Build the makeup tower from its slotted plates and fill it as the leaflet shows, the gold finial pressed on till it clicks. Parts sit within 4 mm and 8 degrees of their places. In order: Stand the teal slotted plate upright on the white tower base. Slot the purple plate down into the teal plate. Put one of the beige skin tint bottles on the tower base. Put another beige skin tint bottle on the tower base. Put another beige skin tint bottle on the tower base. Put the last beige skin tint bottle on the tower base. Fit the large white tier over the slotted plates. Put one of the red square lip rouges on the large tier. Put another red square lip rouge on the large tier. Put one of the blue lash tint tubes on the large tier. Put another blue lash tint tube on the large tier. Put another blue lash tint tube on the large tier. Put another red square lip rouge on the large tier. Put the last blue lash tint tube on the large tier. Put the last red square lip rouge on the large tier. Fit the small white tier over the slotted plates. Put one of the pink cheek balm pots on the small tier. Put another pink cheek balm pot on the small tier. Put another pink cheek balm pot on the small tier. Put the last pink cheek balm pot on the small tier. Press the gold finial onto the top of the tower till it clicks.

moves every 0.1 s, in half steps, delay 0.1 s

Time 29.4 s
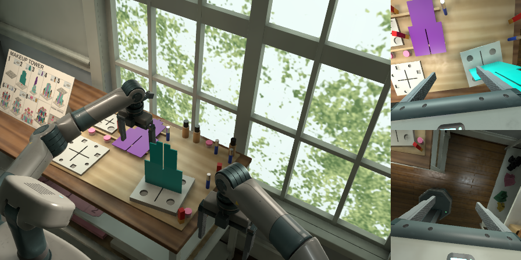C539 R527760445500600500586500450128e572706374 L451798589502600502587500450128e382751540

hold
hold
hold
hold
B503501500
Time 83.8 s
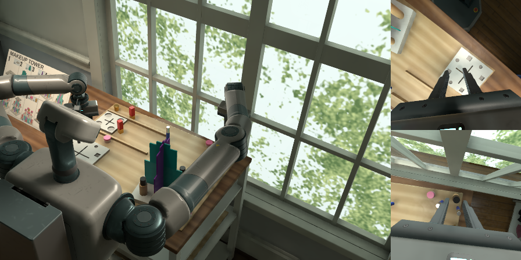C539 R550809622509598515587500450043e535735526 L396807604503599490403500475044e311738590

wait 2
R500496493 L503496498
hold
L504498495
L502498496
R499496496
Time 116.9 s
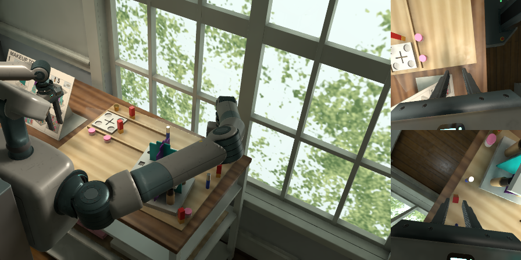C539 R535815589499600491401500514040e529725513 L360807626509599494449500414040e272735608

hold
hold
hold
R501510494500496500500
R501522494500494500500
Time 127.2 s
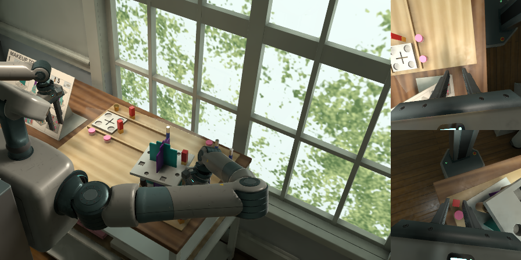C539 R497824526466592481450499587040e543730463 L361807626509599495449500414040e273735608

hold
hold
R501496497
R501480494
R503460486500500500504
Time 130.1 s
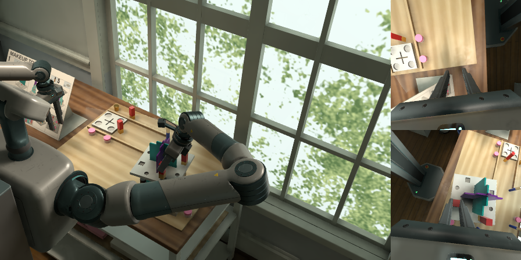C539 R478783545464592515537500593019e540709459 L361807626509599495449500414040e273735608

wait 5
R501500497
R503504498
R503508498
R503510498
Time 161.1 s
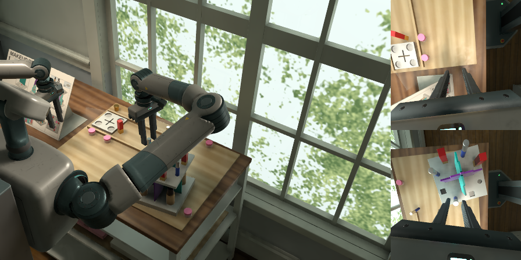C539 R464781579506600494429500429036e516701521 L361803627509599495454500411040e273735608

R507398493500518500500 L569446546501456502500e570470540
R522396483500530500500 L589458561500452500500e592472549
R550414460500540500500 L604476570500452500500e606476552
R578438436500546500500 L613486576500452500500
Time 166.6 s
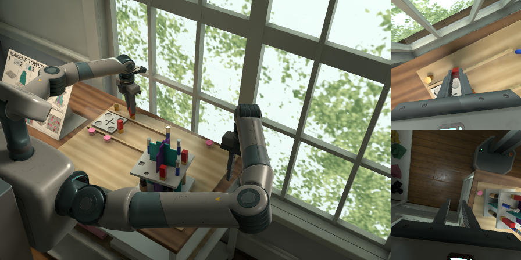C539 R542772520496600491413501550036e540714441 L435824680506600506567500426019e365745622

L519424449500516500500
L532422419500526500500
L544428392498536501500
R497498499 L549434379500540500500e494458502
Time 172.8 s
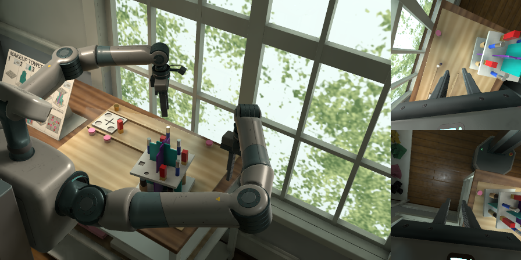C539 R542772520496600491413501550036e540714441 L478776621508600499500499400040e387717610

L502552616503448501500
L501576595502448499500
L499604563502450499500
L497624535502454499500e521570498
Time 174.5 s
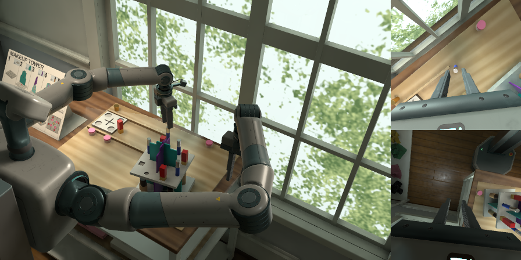C539 R542772520496600491413501550036e540714441 L479813643507600504550500413036e395739607

L500552500
L500536500
hold
hold
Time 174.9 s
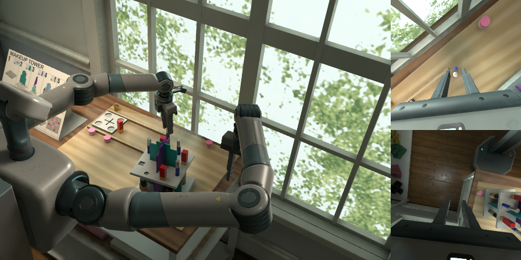C539 R542772520496600491413501550036e540714441 L480821643508600504550500413036e396744607

hold
hold
L496498498500500500473
hold
hold
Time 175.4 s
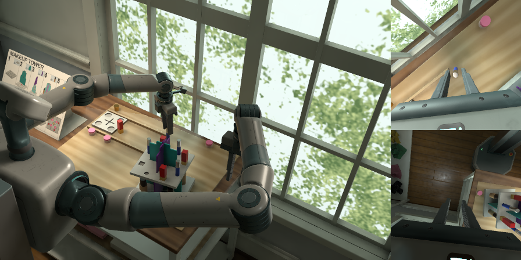C539 R542772520496600491413501550036e540714441 L480822643508600505550500413032e396744607

hold
L496486498
L496464498
L497432499e508460497
L497404499
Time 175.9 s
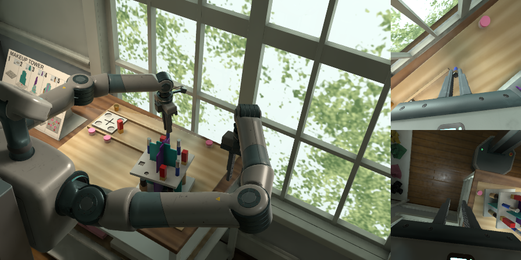C539 R542772520496600491413501550036e540714441 L480820643508600505550500413015e396743607

L496382501
L496368498
L493358493
L487356484e500420493
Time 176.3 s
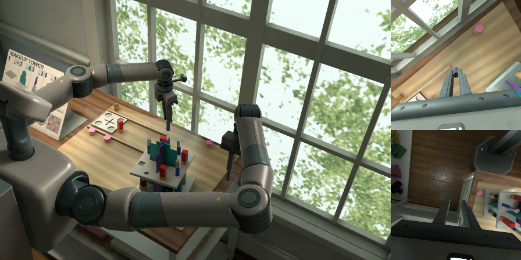C539 R542772520496600491413501550036e540714441 L480804643508600505550500413015e395734607

L477364465e479420504
L461382437e451424520
L448412410e427436531
L434442390e416450536
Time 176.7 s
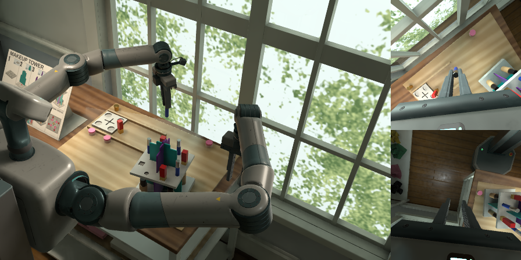C539 R542772520495600491413501550036e540714441 L477783639508600505550501413015e391720608

L428468377e419464534
L424486370e424476531
L424496368e434480524
L423500369
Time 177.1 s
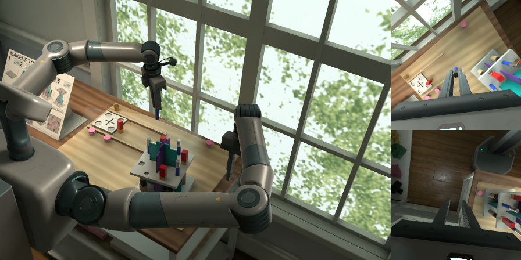C539 R542772520496600491413501550036e540714441 L467775621508599506550501413015e376713614

L424500368
L423500369
L424500368e473480503
L428500366
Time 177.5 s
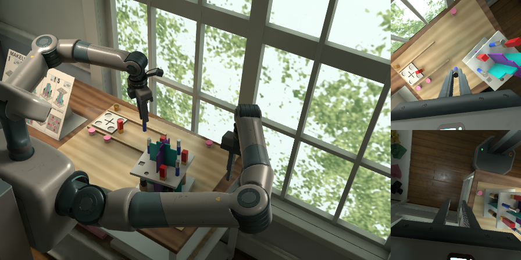C539 R542772520495600491413501550036e540714441 L456775601508600506550501413015e367709617

L441498364
L459494359
L491490360
L528488364
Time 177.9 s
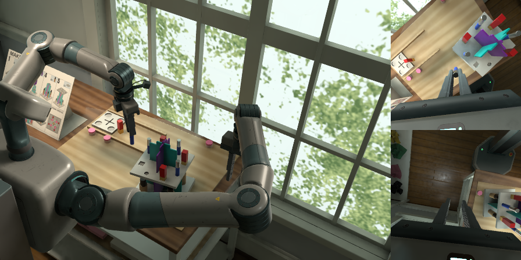C539 R542772520496600491413501550036e540714441 L446775580508600506550501413015e366705616

L561484375e609474440
L585482389e617476430
L586492409
L571512429
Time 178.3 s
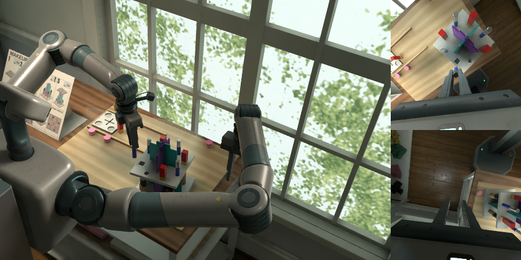C539 R542772520496600491413501550036e540714441 L454773560507600505550501413015e381700608

L548530454
L525540476
L509538489
L501532497
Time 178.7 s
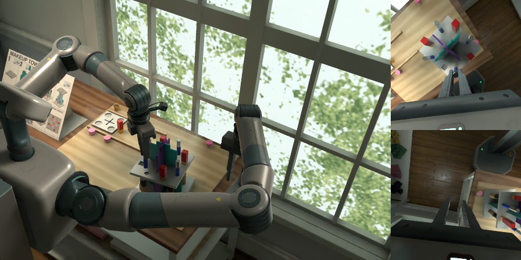C539 R542772520496600491413501550036e540714441 L463776551507600505550501413015e393702601

L498522497
hold
hold
L497500499
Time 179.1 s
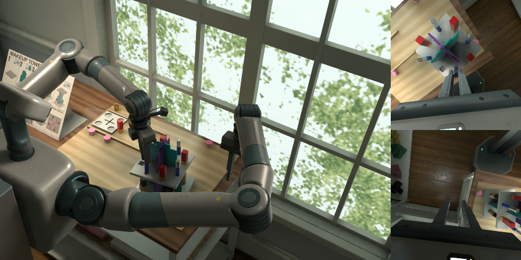C539 R542772520496600491413501550036e540714441 L464781550508600505550500413015e394704601

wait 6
L497500499
L494504499
L493508497
L493510497
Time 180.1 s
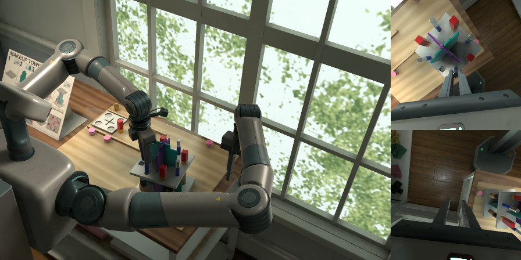C539 R542772520496600491413501550036e540714441 L464781550508600505550500413015e394705602

L496510498
L497508499
L497508499
L497508499
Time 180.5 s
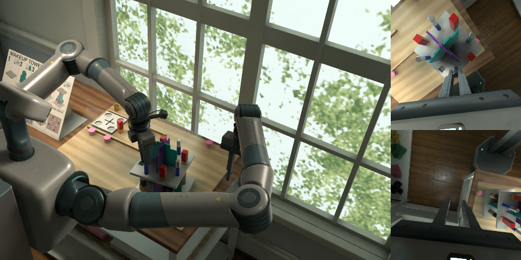C539 R542772520496600491413501550036e540714441 L464783550508600505550500413015e394706602

L496506498
L496504498
hold
hold
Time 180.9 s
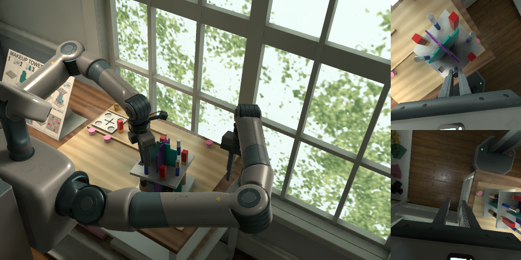C539 R542772520496600491413501550036e540714441 L464784550508600505550500413015e394707602

hold
hold
L497500499500500500525
hold
hold
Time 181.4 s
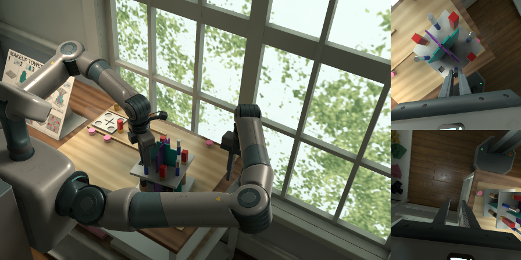C539 R542772520496600491413501550036e540714441 L463784550508600505550500413029e394707602

hold
L497486499
L496464498
L491444504
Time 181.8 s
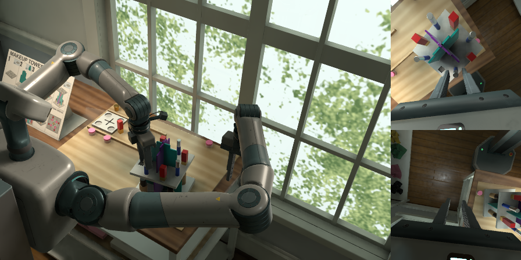C539 R542772520496600491413501550036e540714441 L463784550508600505550500413040e394707602

L483430518500498500500
L472442548500496500500
L460468584500494500500e433490540
L451496611500494500500e418512554
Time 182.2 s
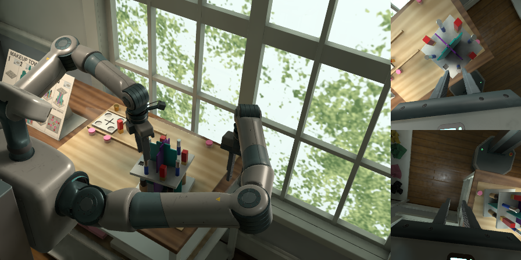C539 R542772519496600491413501550036e540714441 L461774554508600505551500414040e391702603

L446514629500494500500e409520558
L444522633500494500500
L445522635500492500500
L444522633501492502500
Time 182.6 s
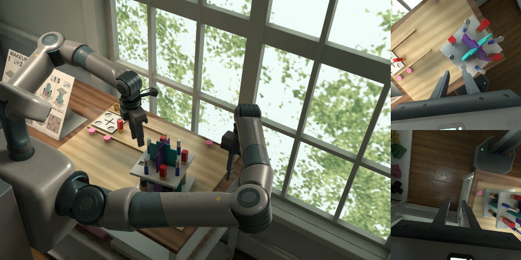C539 R542772520496600491413501550036e540714441 L453776574508600505554500416040e376704612

L444522633501492502500
L445522635501492502500
L445522635500492500500
L445522635500492500500e421528526
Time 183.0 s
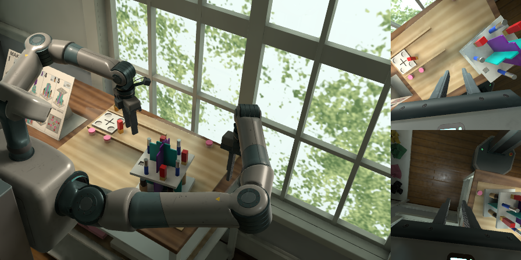C539 R542772520496600491413501550036e540714441 L445780595507600505557500418040e362709619

L445520635502492499500
L445520635502492499500
L445522635502492499500
L445522635502492499500
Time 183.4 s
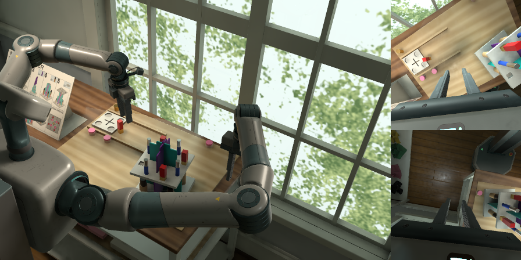C539 R542772520496600491413501550036e540714441 L437784617507600505561500420040e349714623

L445522635503492501500
L444528633503492501500e462524508
L446538629501492502500
L451556614500492500500
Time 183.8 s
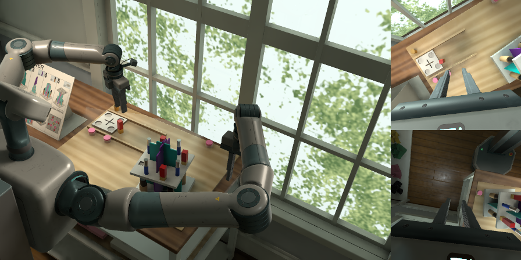C539 R542772520496600491413501550036e540714441 L429788638506600505564500423040e340719625

L462584588502492499500
L474604558502492499500
L488612532
L496600515e512550504
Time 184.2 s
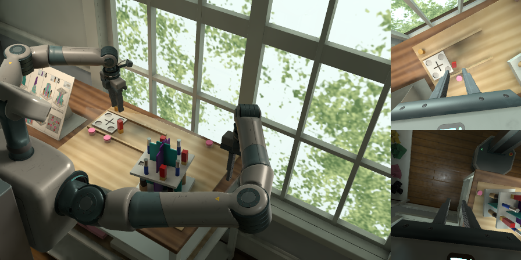C539 R542772520496600491413501550036e540714441 L423801652506600505567500426040e336726626

L501582504e511542502
L500556500502498499500
hold
hold
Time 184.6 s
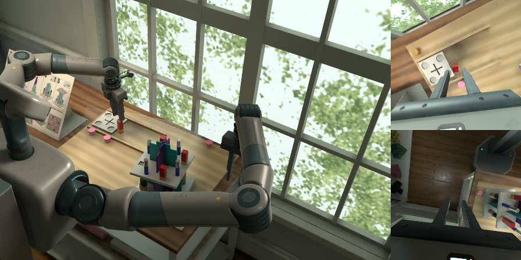C539 R542772520496600491413501550036e540714441 L423814653506600506568500427040e337733627

hold
hold
L498510501500502500500
L498524504
L498536504
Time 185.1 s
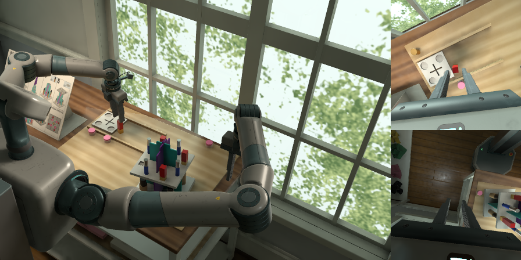C539 R542772519496600491413501550036e540714441 L423815653506600506568500427040e337734627

L499542503
L499540503
L501534502
L498522501
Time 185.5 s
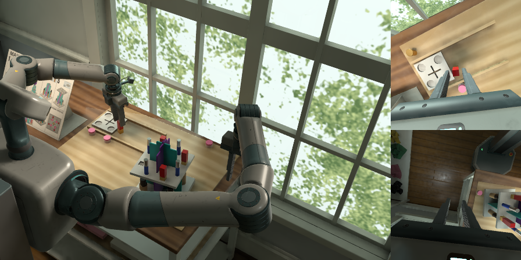C539 R542772520496600491413501550036e540714441 L424822654506600506568500426040e338738627

hold
hold
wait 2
L499498498500500500472
hold
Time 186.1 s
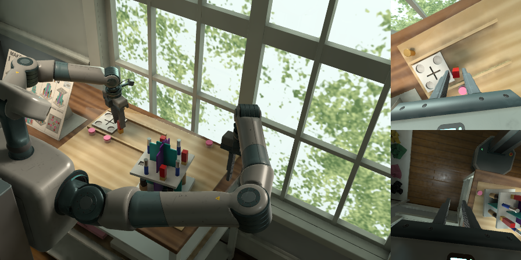C539 R542772520496600491413501550036e540714441 L424824654506600506568500426040e339740627

hold
hold
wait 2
L497486499500500500504
L497464499
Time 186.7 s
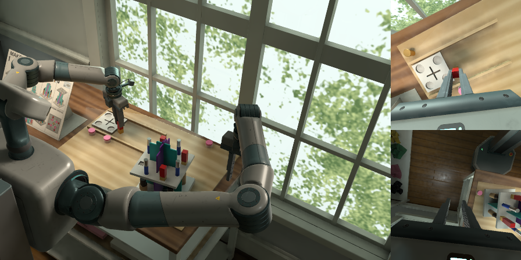C539 R542772520496600491413501550036e540714441 L424824654506600506568500426019e339740627

Re500498507 L497434499e500464500
L496406498500496500500e499448498
L496384498500494500500e501436497
L497368499500490500500
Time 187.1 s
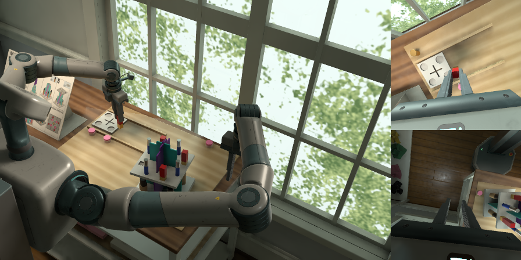C539 R542772520496600491413501550036e540714441 L424814654506600506568500427019e338735627

L499358496500488500500
L503356486500484500500
L510364465500484500500e512430490
L520380436500482500500e520428487
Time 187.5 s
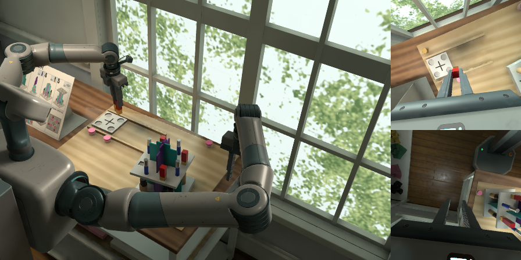C539 R542772520496600491413501550036e539714441 L424792653506600507573500432019e338724626

L532406407500482500500
L541436384498482501500
L547462371498484501500
L548480365498486501500
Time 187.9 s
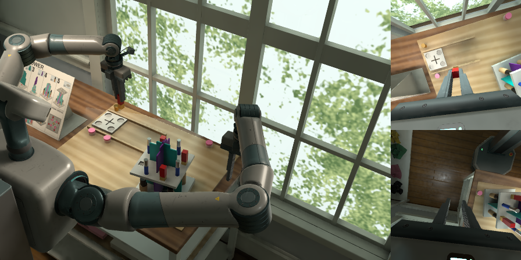C539 R542772519496600491413501550036e540714441 L430778639505600508580501440019e340714624

L548488363500486500500
L548492363499486498500e561474484
L547492361499486498500
L547490361497486499500
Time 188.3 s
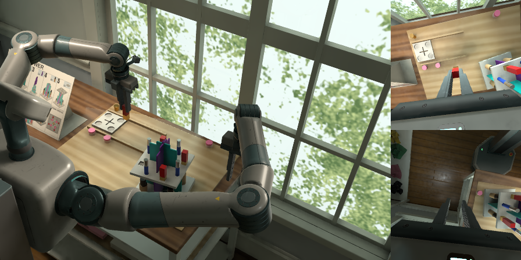C539 R542772520496599491413501550036e540714441 L438776618504600508584501446019e349709622

L547490361497486499500
L550492362497486499500
L550492362500486500500
L550492362500486500500e596472456
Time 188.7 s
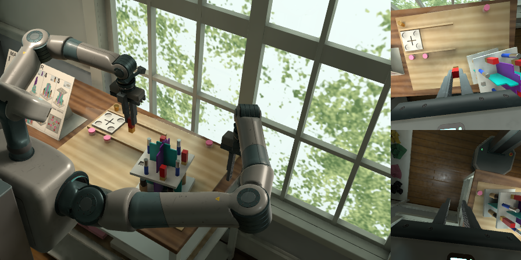C539 R542772520496600491413501550036e540714441 L446775596504600508588500453019e361705618

L548492363500486500500e597470450
L548492365499486498500e594472447
L540502380499488498500
L533520404499492498500
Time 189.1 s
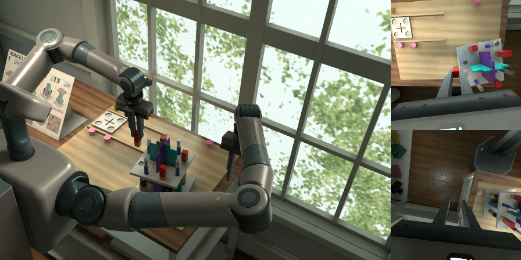C539 R542772519496600491413501550036e540714441 L454774574503600509592501460019e376700610

L519536435499494498500
L510544465
L502540484
L498534494
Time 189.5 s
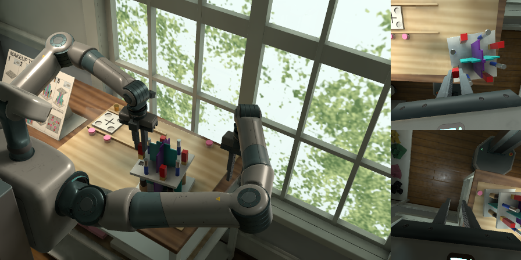C539 R542772520496600491413501550036e540714441 L458779564503600508593500463019e385700605

L497522499
L497512499
hold
hold
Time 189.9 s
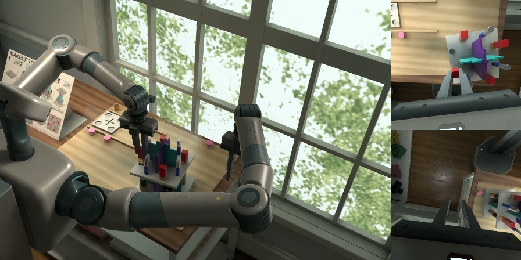C539 R542772520496600491413501550036e540714441 L458783564503600508593500463019e387703606

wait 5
L496500498
L495504496
L494508494
L495510496
L496510498
